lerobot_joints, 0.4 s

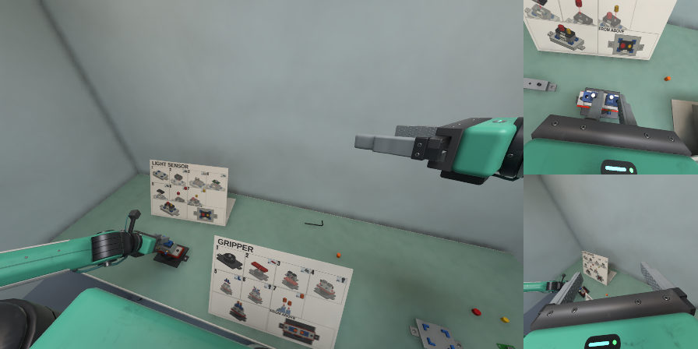R joints 69 38 -21 142 -108 86 45, 437 -102 1507, 64 70 -32, 71 -69 -11, 110. L joints 91 105 -133 126 -156 27 57, 386 498 1009, 62 -3 -79, -3 -100 1, 27. Torso joints 837. Base. Head 15 40. Camera 137 24 1638, 74 20 -64, 26 -96 0
{"right_j1.pos": 69.1, "right_j2.pos": 37.5, "right_j3.pos": -20.6, "right_j4.pos": 141.9, "right_j5.pos": -107.8, "right_j6.pos": 85.8, "right_j7.pos": 45.3, "right_grip.pos": 100, "left_j1.pos": 90.9, "left_j2.pos": 105.1, "left_j3.pos": -133.1, "left_j4.pos": 126.2, "left_j5.pos": -156.0, "left_j6.pos": 27.3, "left_j7.pos": 57.2, "left_grip.pos": 24, "t1.pos": 837.0, "forward.pos": 0.0, "left.pos": 0.0, "turn_left.pos": 0.0, "pan.pos": 15.3, "tilt.pos": 39.5}

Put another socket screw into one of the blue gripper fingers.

{"right_j1.pos": 69.0, "right_j2.pos": 37.5, "right_j3.pos": -20.7, "right_j4.pos": 141.8, "right_j5.pos": -108.0, "right_j6.pos": 85.8, "right_j7.pos": 45.1, "right_grip.pos": 100, "left_j1.pos": 83.7, "left_j2.pos": 107.7, "left_j3.pos": -118.4, "left_j4.pos": 126.0, "left_j5.pos": -135.7, "left_j6.pos": 33.0, "left_j7.pos": 48.8, "left_grip.pos": 24, "t1.pos": 837.0, "forward.pos": 0.0, "left.pos": 0.0, "turn_left.pos": 0.0, "pan.pos": 15.3, "tilt.pos": 39.5}
